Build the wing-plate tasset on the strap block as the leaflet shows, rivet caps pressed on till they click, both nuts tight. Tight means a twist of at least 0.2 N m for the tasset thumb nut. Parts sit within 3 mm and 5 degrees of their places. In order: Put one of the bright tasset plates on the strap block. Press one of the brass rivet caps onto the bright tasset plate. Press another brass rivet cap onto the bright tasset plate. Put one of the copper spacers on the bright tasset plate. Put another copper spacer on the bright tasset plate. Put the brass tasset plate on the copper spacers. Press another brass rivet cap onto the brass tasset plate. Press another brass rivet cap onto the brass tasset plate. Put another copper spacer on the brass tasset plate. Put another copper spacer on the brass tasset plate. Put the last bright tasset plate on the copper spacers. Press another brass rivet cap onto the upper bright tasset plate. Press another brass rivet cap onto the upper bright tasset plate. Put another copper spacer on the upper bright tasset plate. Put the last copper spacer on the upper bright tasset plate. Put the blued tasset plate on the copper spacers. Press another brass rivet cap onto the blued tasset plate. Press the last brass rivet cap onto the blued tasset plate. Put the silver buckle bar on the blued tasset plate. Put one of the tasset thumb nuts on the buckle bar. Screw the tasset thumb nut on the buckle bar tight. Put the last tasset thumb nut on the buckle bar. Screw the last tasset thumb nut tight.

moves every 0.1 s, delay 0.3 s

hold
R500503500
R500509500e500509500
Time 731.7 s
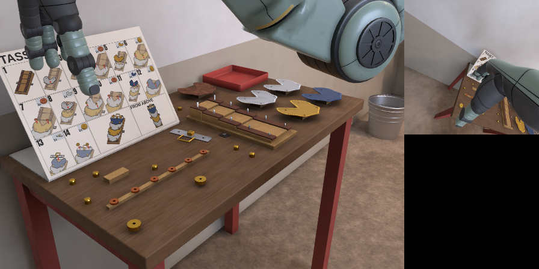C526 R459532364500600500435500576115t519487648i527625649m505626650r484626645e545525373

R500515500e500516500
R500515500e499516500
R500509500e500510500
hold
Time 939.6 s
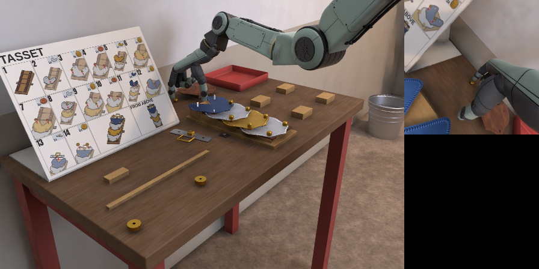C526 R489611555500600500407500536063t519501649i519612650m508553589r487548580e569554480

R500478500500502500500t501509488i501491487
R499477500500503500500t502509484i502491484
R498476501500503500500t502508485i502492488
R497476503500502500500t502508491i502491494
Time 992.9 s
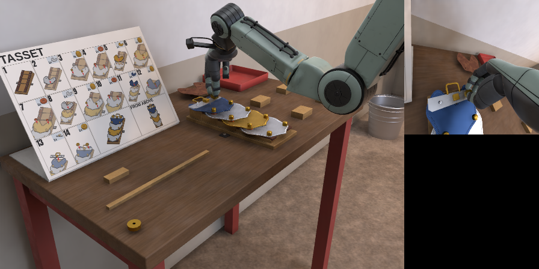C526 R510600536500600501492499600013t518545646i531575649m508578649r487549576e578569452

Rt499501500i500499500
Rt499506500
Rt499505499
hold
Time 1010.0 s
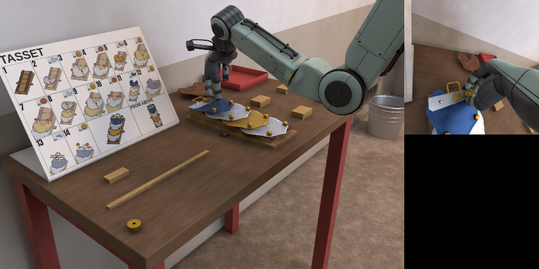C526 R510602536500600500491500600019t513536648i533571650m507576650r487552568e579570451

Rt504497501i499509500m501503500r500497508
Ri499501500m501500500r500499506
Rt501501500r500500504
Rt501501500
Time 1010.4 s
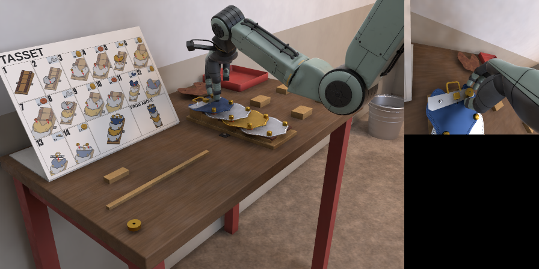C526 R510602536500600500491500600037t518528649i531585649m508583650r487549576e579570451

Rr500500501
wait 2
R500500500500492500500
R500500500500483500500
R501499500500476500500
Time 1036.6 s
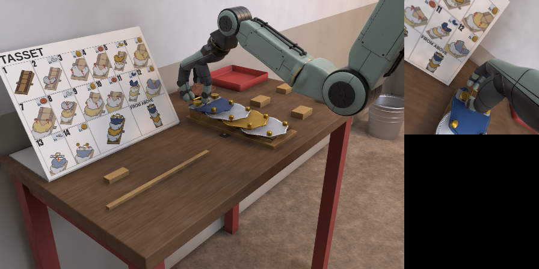C526 R495601524499600501427499568038t513526648i531582650m508583650r487549580e581570451

R493499503t502507499
Rt500508499
Rt498509499
R500500501t497508499
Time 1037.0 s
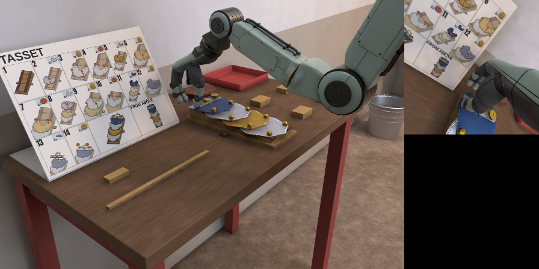C526 R490602522500600500427500568042t522522650i531582650m508583650r487549580e578569452

R500500501t496508499
R501500500
R505497495t496506499
R511495490t495505499
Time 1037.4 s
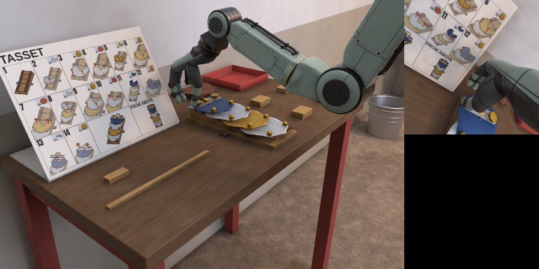C526 R489601522500600500427500568036t523527649i531582650m508583650r487549580e577569452

R522495502t495502499
R529498519t497499499
R515503523t497498500
R495507515t500497500
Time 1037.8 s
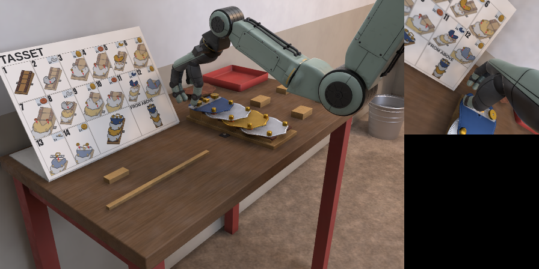C526 R491600520499600500427499568029t520534648i531582650m508583650r487549580e579570450

R489505502t502496501
R493502490
R493500485t504499501
R490500485t508499501
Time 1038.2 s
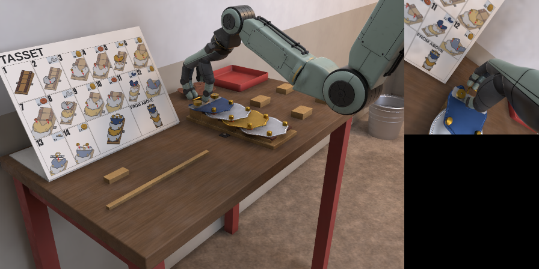C526 R497601528499600500427500568031t517533648i531582650m508583650r487549580e581570453

R485501490t510502500m500498499
R483501494t512506500
R492498494t509510499
R506495492t504511499
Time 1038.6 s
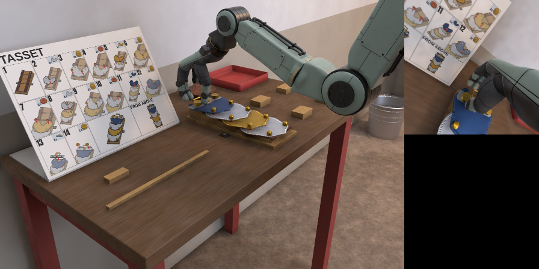C526 R494601523500600500427500568041t514523649i531582650m508583650r487549580e579570451

R521495504t498503499
R528497520t495499500
R514503522
R494507514
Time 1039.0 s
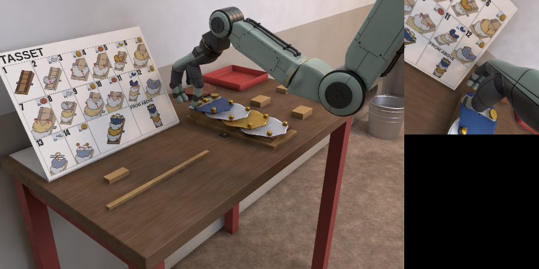C526 R491601520500600500427500568033t525531649i531582650m508582649r487549580e579570450

R488504501
R493501490
R493500486
R489501486t506502500
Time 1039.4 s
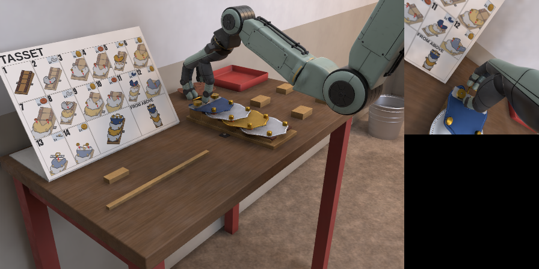C526 R497601528499600500427500568033t520530649i531582650m508582649r487549580e581570453

R485501490t509504500
R483500494t510508500
R491497493t508512499
R505495492t504513498
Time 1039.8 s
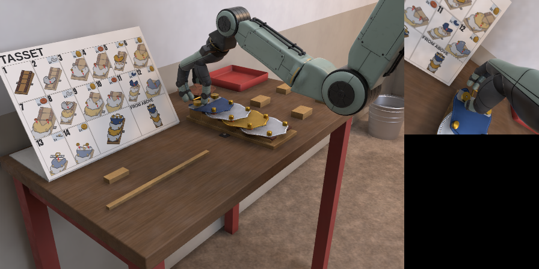C526 R494601524500600500427500568039t513524649i531582650m508582649r487549580e580570451

R521496504t500504499
R528497520t497498500
R514502522t496496501
R494507514
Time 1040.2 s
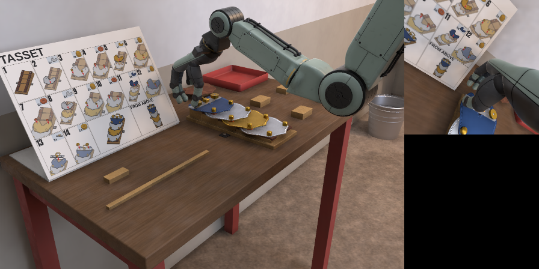C526 R492600520500600500427500568030t524533648i531582650m508582649r487549580e581571450

R488505502
R492501490
R493500485
R490501486t506502500
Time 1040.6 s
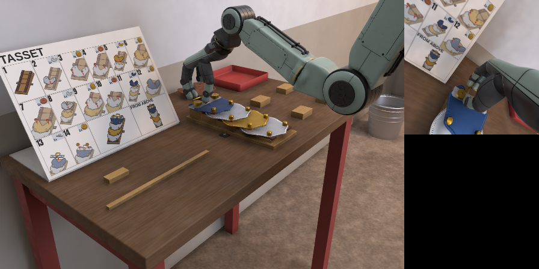C526 R497601528499600500427500568033t520530649i531582650m508582649r487549580e581570453

R485501489t510502500
R482501491t514504500
R489498490t517510500
R500496488t519516500
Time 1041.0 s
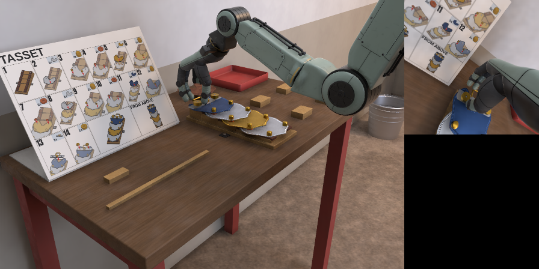C526 R494601524500600500427500568038t509525648i531582650m508582649r487549580e579570451

R517497503t511513499
R528498521t498501500
R516502523t493497500
R496506515t491496500
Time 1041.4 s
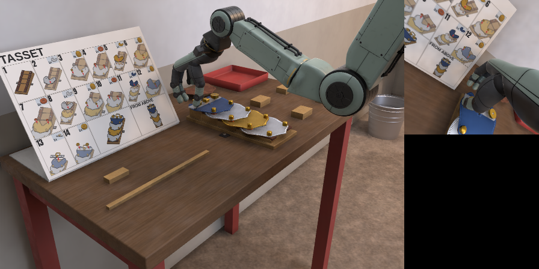C526 R492600520500600500426500568031t526532648i531582650m508582649r487549580e581571450

R488505502
R492502490
R493500485
R490500486t506502501
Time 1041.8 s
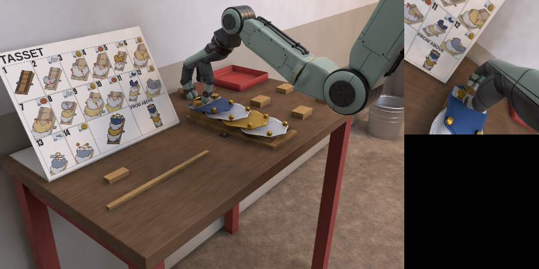C526 R496601528499600500427500568034t519529648i531582650m508582649r487549580e580570453

R485501489t510502501
R482502491t515503501
R489500487t519506501
R500498484t522510501
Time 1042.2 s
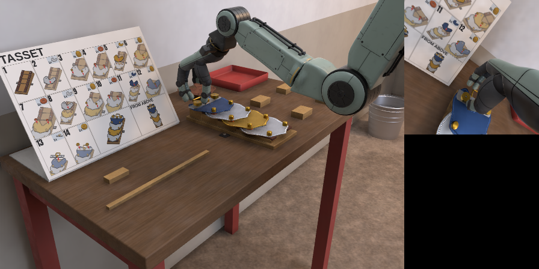C526 R494601524500600501427499568036t506527647i531582650m508583649r487549580e579570452

R517502499t520508500
R528500521t505502500
R516501524t496498500
R496505515t492497500
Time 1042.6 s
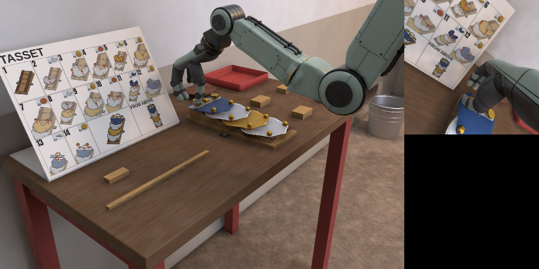C526 R491600520500600500426500568033t521530648i531582650m508583649r487549580e579570450

R489505502t492498500
R492502491t495499500
R492501485t499502500
R490501486
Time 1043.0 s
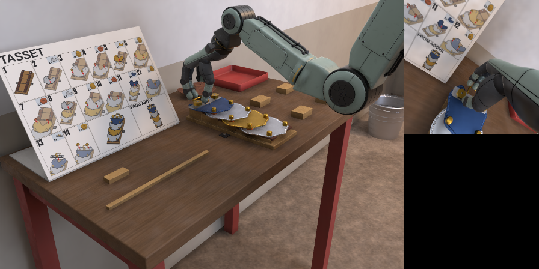C526 R496601528500600500427500568035t520528648i531582650m508582649r487549580e580570453

R486501489t509501501
R483501491t513502501
R492500488499494500500t516505501
R505500484499487501500t523509502
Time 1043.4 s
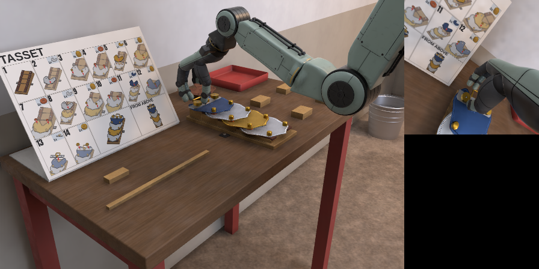C526 R494601524500600501427500568035t507528647i531582650m508582649r487549580e580570451

R514503492500484501500t521508501
R516503504500483501500t511503500
R511501506499483500500t498499500
R505502503499483500500t493497500
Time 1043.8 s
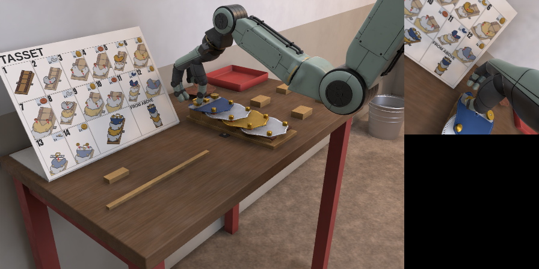C526 R493601519500600500418500557032t521531649i531582650m508582649r487549580e581571451

R501502501500483500500t493497500
R500501500500483500500
R499500499500483500500
R500500500500483500500
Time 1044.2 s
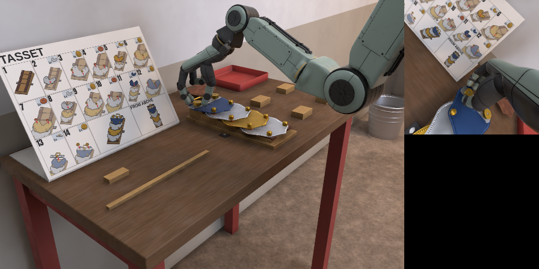C526 R497601521500600500407500537032t523532649i531582650m508582649r487549580e582570454

R500499500499483500500
R500500500499484500500
R500500501500490500500
hold
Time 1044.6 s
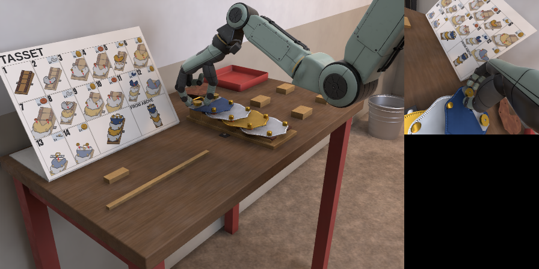C526 R497602521500600501401500511033t520530649i531582650m508582649r487549580e580568459

hold
R500499499500493500500
R500500499500487500500
R500500501500491500500
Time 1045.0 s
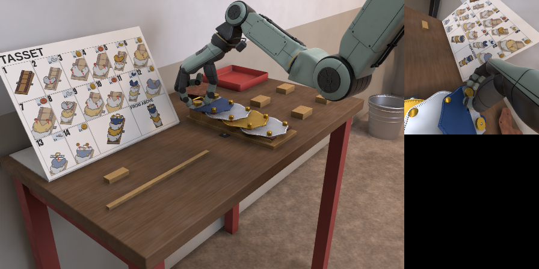C526 R497602521500600500400500495033t520530649i531582650m508582649r487549580e579566462

R500500501499497500500
R500499500
R500500499500500500500
R500500500t499501500i500499500m500499500
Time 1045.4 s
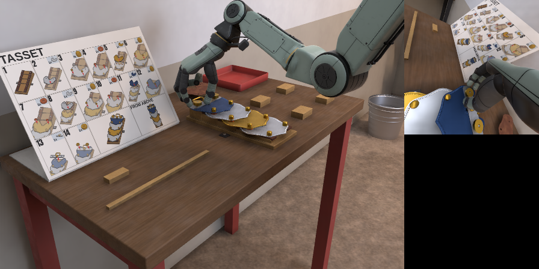C526 R497602521500600500401500483033t520530649i531582650m508582649r487549580e577565465

R500500500t499505500i500496500m500496500
hold
Rt500504500i500496500m500496500
Rt500504500i500496500m500496500
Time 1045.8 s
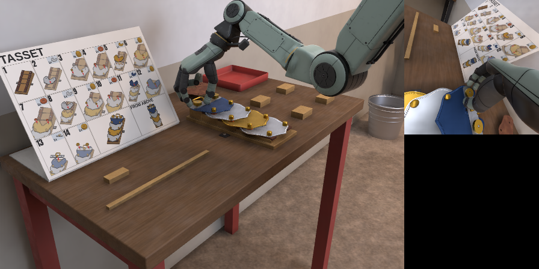C526 R497601521500600500402500483033t520530649i531582650m508582649r487549580e577565465

Ri500496500m500496500
Rt500499500i500496500m500496500
Ri500495500m500496500
Ri499500500m500496500
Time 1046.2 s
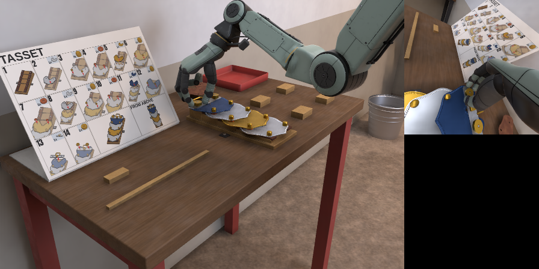C526 R497602521500600500402500483022t519536649i531576650m508576649r487549580e577565465

Rt501507499i499497499m500498499
Rt502520495i498492497m499493497r500500497
Rt502524492i499489496m499491495r500500496
Rt502522493
R500500500t503522493i498488496m500490495r500500497
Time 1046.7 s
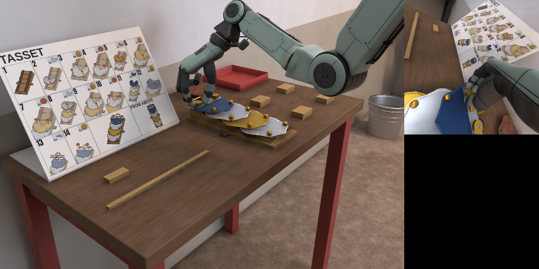C526 R497602521500600500402500483018t519536649i530574650m508573650r487549580e577565465

Rt503524492i497487496m499488495r500500497
Rt504528490i497486495m499487494r500500497
Rt504525492i498487496m499488496r500501497
R500500501500501500500t504529489i498485495m500487494r500501497
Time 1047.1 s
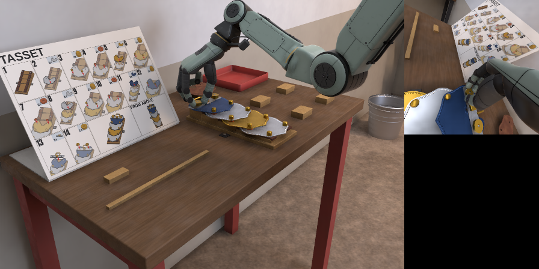C526 R497602521500600500402500483015t519538648i531573650m508572649r487549574e577565465

R500500500500508500500t505530488i497484494m500486493r500501497
R500500500500515500500r500501497
R500500500500518500500m499485493
R500500500500519500500r500501498
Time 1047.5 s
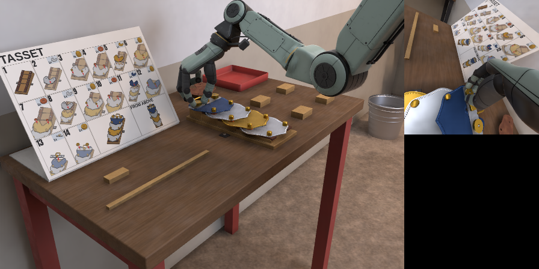C526 R497602521500600500401500487015t518539648i532572650m508572649r487550570e578565464

R500500500501518500500
R500500501501518500500
R500501501500519500500t510530488r500501500
R500500501500519500500
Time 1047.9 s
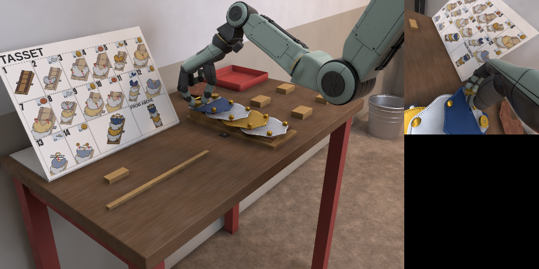C526 R497601521500600500401500515015t515539648i531572650m508573650r487551568e581568458

R500500500500518500500
R500501500501518500500
R500501500501519500500t512530488m499483492
R500501500500518500500
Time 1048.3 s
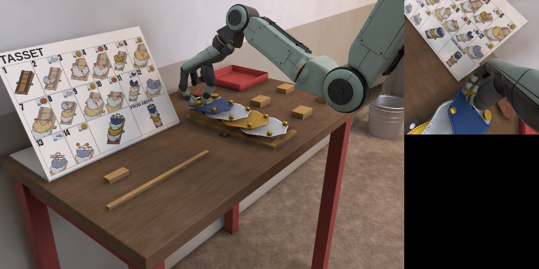C526 R497601521500600500408500538015t514539648i531572649m508574650r487552568e582570454

R500501500500510500500t513530488m499486493
R499501500500503500500
hold
Rt503521492i498490496m500489494
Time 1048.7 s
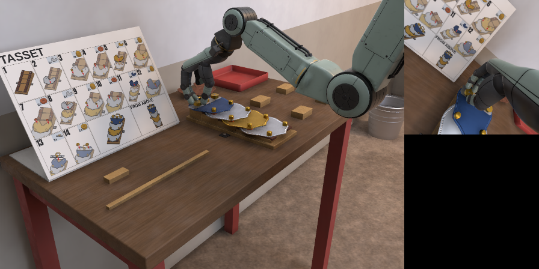C526 R497601521500600500420500561013t514540647i531571649m508572649r487552568e583571450

R500505499t502519493
Rt501511496i499497498m500495497r500499503
Rt500495501i500507501m501504500r500497508
Rt499483503i501513502m501511501r500499508
Rt499481503i501514502m501512501r500499507
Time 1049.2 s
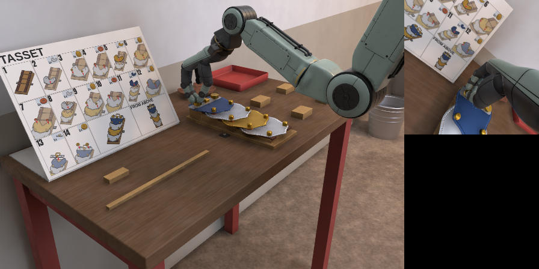C526 R497600521499600500421500562003t520547646i530568648m507571649r487552568e583571450

Rt500478504i500510501r500499505
Rt500478503i500503500m500503500
Rt500480503
Rt500499500i500499500
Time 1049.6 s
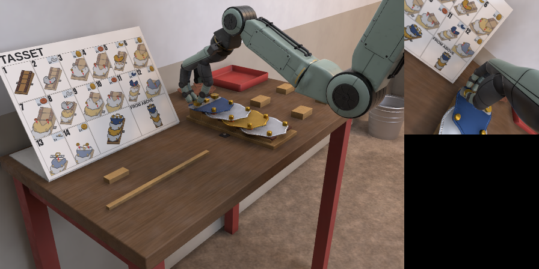C526 R497600521499600500421499562017t520544646i531580650m508580649r487550576e582571450

Rt500506500
hold
Rt500504500
Rt500502500
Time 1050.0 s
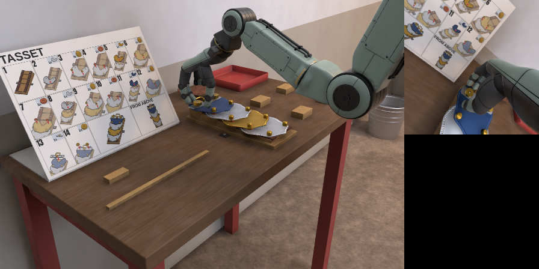C526 R497601521500600500421500562040t520524649i531582650m508583650r487549579e583571450

R500500500500499500500
R500500500500493500500
R500500501500484500500
R500500501500475500500
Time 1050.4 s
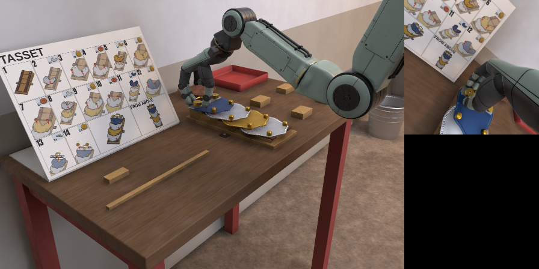C526 R497601521500600500421500561035t520529649i531582650m508583650r487549579e583571450

R500500501500470500500
R500500500500467500500
R500500500499464500500
R500500501499464500500
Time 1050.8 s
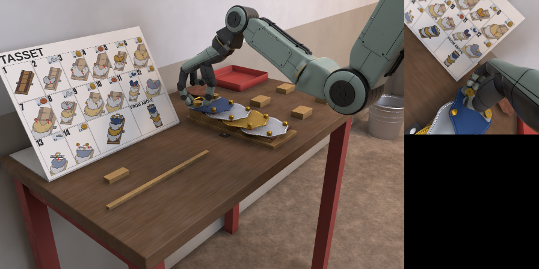C526 R497602521500600500407500536034t520530649i531582650m508583650r487549579e582570453

R500500501499477500500
R500499500499492500500
R501499500
R501500500500500500500t500502500i500499500m500499500
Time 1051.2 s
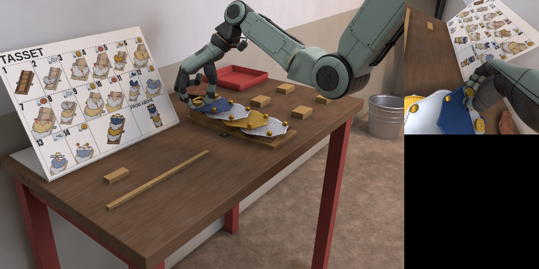C526 R497602521500600500401500486034t520530649i531582650m508583650r487549579e578566463

Rt500505500i500495500m500496500
Rt500505500
Rt500505500i500495500m500496500
Rt500505500i500495500m500496500
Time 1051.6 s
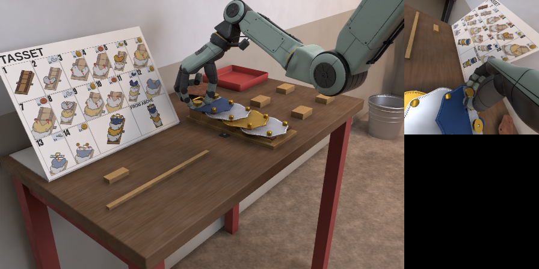C526 R497602521500600500402500483031t520532649i531581650m508582650r487549579e577565465

Rt500504500i500495500m500496500
Rt499505500i500495500m500496500
Rt499500500i499500500m500495500
Rt500505498i499497499m500499499
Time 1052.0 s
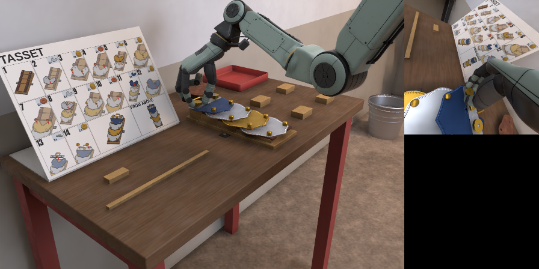C526 R497602521500600500402500483020t520537649i531575650m508577650r487549579e577565465

Rt502518494i498491497m500494497r500500498
R500500500t502525491i498487495m499491495r500500496
Rt502524492i498488496
Rr500500497
Ri498488496m500491497r500500497
Rt503526490i498486495m500490496r500500497
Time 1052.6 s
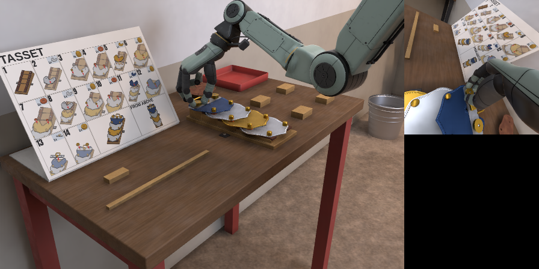C526 R497602521500600500402500483015t520539648i531573650m508574649r487549577e577565465

Rt503528490i498485495m500489496r500501497
Rt503529489r500501497
R499499500500501500500t503531487i497484494m500488495r500501497
R499500500500507500500r500501497
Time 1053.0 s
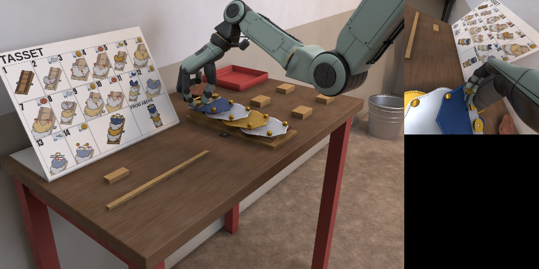C526 R497602521500600500401500483015t520540648i531573650m508573649r487549573e577565465

R499500500500514500500r500501497
R499500500501517500500r500501498
R499500500501518500500
R499500500500519500500
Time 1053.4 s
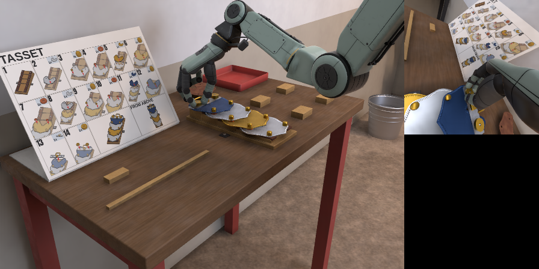C526 R497602521500600499400500490014t519540648i531572650m508573649r487550569e578565464

R499499501500519501500t508531488m499486494r500501500
R499500501501519501500
R499499502501519500500t512531488
R499499502500519500500
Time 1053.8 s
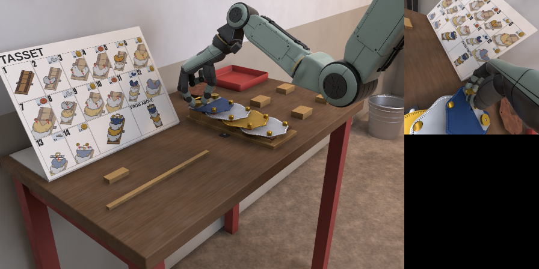C526 R497602520500600499402500517013t514540648i531571649m508574649r487551568e581568458

R499500502500519500500t514531488m499485493
R500499502501519500500
R500499502501519500500t516532487
R500499502501513500500
